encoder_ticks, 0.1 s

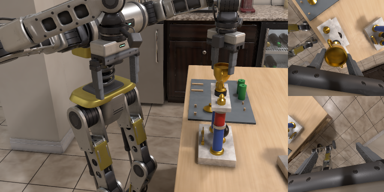R joints 115 66 -90 105 -74 109 -138, 393 -320 366, 0 0 -100, 0 -100 0, 110. L joints 108 20 -96 81 -74 93 137, 484 66 314, 0 0 -100, 97 -23 0, 57. Torso joints 465. Camera 886 -790 668, -59 68 -44, 76 65 -3
3351,2796,1024,3237,1206,3287,472,110,3273,2276,954,2964,1210,3101,3605,57,465

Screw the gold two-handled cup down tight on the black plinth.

3351,2795,1024,3237,1206,3287,473,110,3257,2277,977,2965,1190,3120,3308,53,465
